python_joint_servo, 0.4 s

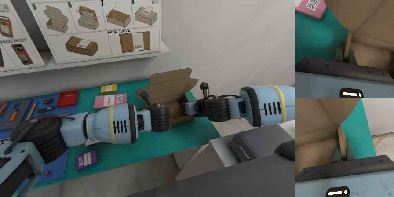R joints 118 63 -123 125 20 -53 92, 516 -292 26, 69 4 -72, 5 -100 -1, 10. L joints 96 -2 -95 90 26 -91 98, 522 -92 24, 68 2 -74, 5 -100 2, 10. Torso joints 400. Base. Head -13 49. Camera 192 -18 502, 64 -15 -75, -22 -97 0
right.servo_j([2.066, 1.104, -2.147, 2.185, 0.350, -0.928, 1.600])
right.gripper.move(0.010)
left.servo_j([1.671, -0.036, -1.654, 1.570, 0.455, -1.590, 1.711])
left.gripper.move(0.010)
torso.move(0.400)
base.move(0.000, 0.000, 0.000)
head.move(-0.226, 0.850)

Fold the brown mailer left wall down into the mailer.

right.servo_j([1.993, 1.007, -2.090, 2.253, 0.329, -1.143, 1.763])
right.gripper.move(0.008)
left.servo_j([1.682, 0.100, -1.672, 1.695, 0.431, -1.496, 1.642])
left.gripper.move(0.008)
